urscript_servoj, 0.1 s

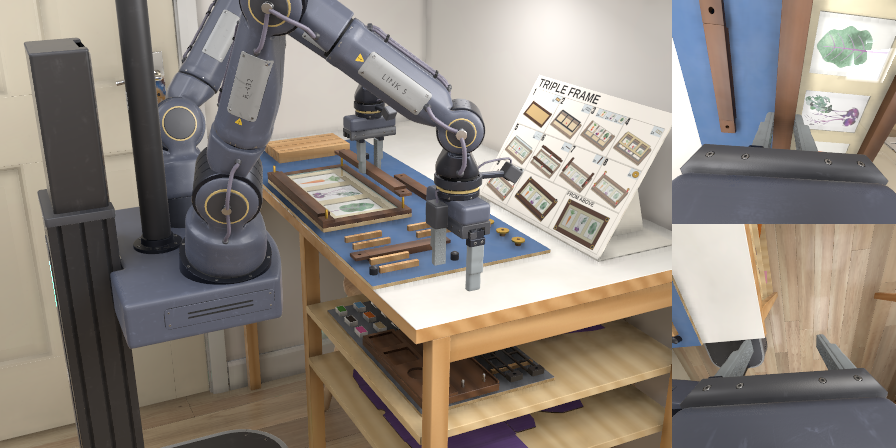R joints 18 10 -18 106 -16 53 -27, 342 -449 120, 0 0 -100, 0 -100 0, 92. L joints 1 37 4 93 -28 55 -70, 503 211 75, 0 0 -100, -100 -1 0, 27. Torso joints 474. Camera -257 -1450 653, 35 86 -37, 92 -38 -3
servoj([0.3165, 0.1813, -0.3212, 1.8498, -0.2815, 0.9286, -0.4771]) # right
rq_move(42) # right
servoj([0.0150, 0.6382, 0.0741, 1.6280, -0.4946, 0.9526, -1.2147]) # left
rq_move(192) # left
set_torso([0.474])

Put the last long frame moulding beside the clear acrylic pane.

servoj([0.0198, 0.6385, 0.0762, 1.6274, -0.4912, 0.9507, -1.2197]) # left
rq_move(254) # left
